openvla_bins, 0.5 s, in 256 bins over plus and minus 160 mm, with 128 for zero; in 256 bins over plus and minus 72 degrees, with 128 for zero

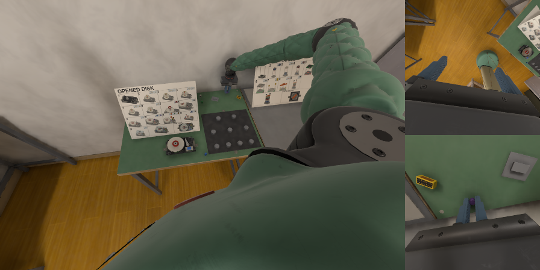R 184 -327 1091, -1 53 85, -99 12 -8, 13. L -680 -6 152, 0 53 85, 85 -44 28, 110. Base. Head -32 58. Camera 771, 0 -53 -85

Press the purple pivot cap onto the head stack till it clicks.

108 140 65 128 130 132 0 129 128 128 128 128 128 255 128 128 128 128 128
